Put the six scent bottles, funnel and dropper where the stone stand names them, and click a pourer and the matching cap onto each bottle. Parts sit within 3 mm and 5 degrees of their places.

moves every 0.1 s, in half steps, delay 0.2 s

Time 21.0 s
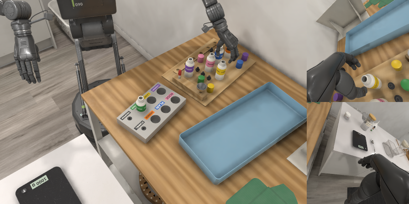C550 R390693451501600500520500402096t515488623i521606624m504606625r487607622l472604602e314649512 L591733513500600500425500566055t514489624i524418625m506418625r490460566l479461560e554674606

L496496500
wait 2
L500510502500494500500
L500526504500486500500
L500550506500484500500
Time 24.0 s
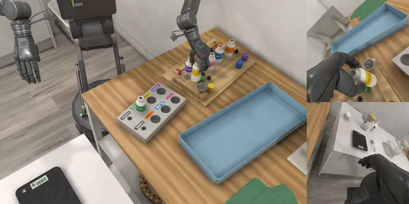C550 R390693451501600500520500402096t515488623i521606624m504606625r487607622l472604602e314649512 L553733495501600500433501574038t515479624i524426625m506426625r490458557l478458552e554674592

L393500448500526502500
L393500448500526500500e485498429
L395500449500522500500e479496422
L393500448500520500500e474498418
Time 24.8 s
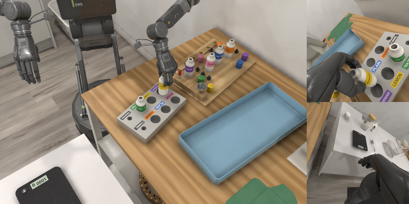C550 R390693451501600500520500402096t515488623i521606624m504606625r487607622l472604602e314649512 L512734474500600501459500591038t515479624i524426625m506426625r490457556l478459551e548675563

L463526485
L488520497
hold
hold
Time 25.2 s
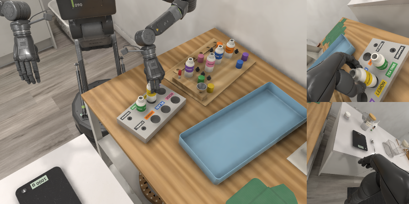C550 R389693451501600500520500402096t515488623i521606624m504606625r487607622l472604602e314649512 L500738468500600500462500592038t515479624i524426625m506426625r490457556l478459551e542677552

hold
hold
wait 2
L502498502
hold
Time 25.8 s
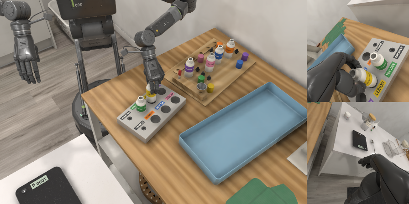C550 R389693451501600500520500402096t515488623i521606624m504606625r487607622l472604602e314649512 L500739468500600500462500592038t515479624i524426625m506426625r490457556l478459551e542678552

L502498502
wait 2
L500500502502500500500
L502504502
L502510502
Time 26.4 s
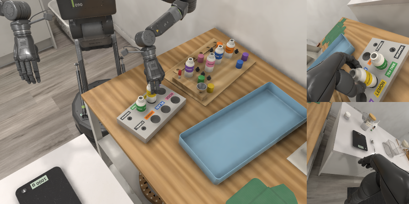C550 R390693451501600500520500402096t515488623i521606624m504606625r487607622l472604602e314649512 L500739468500600500462500592038t515479624i524426625m506426625r490457556l478459551e542678552

L500516502
L500524502
L498532502
L500536502
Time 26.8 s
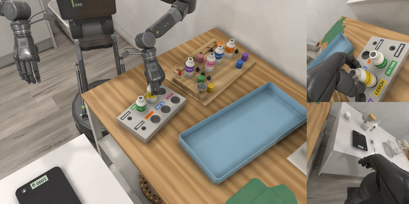C550 R390693451501600500520500402096t515488623i521606624m504606625r487607622l472604602e314649512 L501741469500600501462499592038t515479624i524426625m506426625r490457556l478459551e542679552

L500530502
L500518502
hold
hold
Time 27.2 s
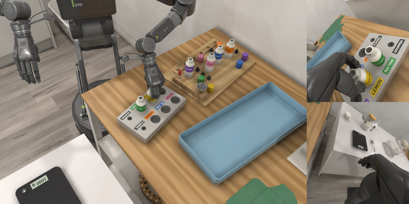C550 R390693451501600500520500402096t515488623i521606624m504606625r487607622l472604602e314649512 L501748469500600501462499592038t515479624i524426625m506426625r490457556l478459551e541682551

hold
L500498502t500487497i499507499m500506498
L500494502t500496500i500502500m500502500
Lt500501500i500499500m500499500
L500492502t500501500i500499500m500499500
L500472502t500501500i500498500m500498500
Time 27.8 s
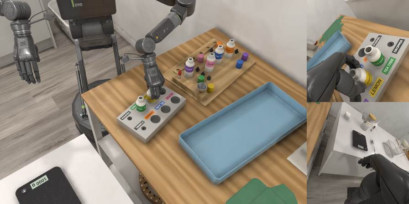C550 R389693451501600500520500402096t515488623i521606624m504606625r487607622l472604602e314649512 L501748469500600501462499592039t515480624i524426625m506426625r490457556l478459551e541682551

L502446504t500499500i499500500m500500499e504470502
L513422515t500503500i500497500m500497500
L526416530500498500500t500507500i500493500m500493500r500502504l500501503
L549426551500494500500i500494500r500501503
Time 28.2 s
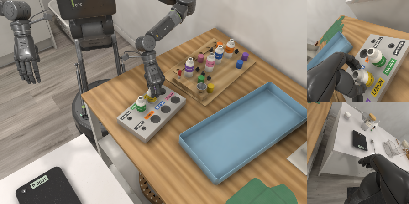C550 R390693451501600500520500402096t515488623i521606624m504606625r487607622l472604602e314649512 L501743469500600500462500592042t515482624i524424625m506424625r490457556l478459551e541680552

L564444567500490500500m500496500r500502507l501502506
L575466579500486500500
L579480582500482500500r500500504l500500503
L578492584502478500500r500500502l500500502
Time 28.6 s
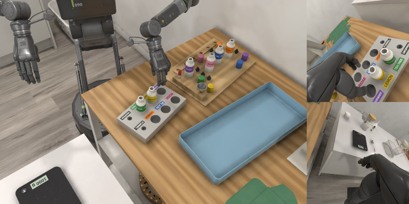C550 R389693451501600500520500402096t515488623i521606624m504606625r487607622l472604602e314649512 L509730477500600500458500591055t515488625i524418625m506418625r490458560l478460554e547674562

L579496582502476500500r500500502e522496594
L579500582500474500500l501500502e516494593
L579502582500474500500r500500502
L576504583500476500500r500501501
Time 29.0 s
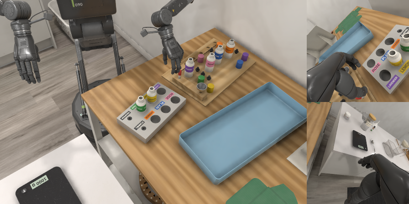C550 R390693451501600500520500402096t515488623i521606624m504606625r487607622l472604602e314649512 L524728493500600500447500584055t515489624i524418625m506418625r490459564l478461558e553674581

L577504582500480500500
L577506580500484500500
L571510573500488500500
L550516556
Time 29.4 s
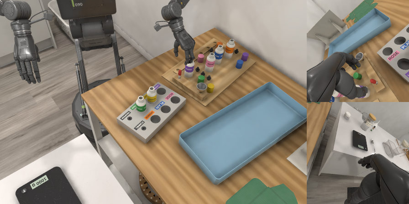C550 R390693451501600500520500402096t515488623i521606624m504606625r487607622l472604602e314649512 L539728508500600500434500575055t515489624i524418625m506418625r490460566l479460559e554674600

L528522534
L511516513
hold
hold
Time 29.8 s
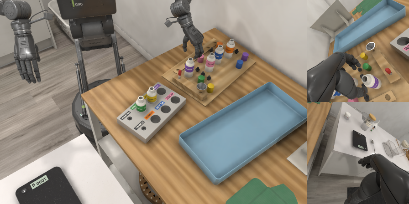C550 R390692451501600500520500402096t515488623i521606624m504606625r487607622l472604602e314649512 L550732519500600500430500571055t515489624i524418625m506418625r490460566l479460559e553674614

hold
L498498500
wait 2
L496498498
hold
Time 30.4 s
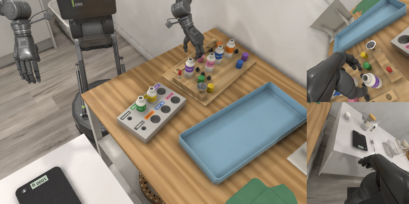C550 R390693451501600500520500402096t515488623i521606624m504606625r487607622l472604602e314649512 L550733520500600500430500571055t515489624i524418625m506418625r490460566l479460559e552674614

hold
hold
L498518500
L500538500
L500556500
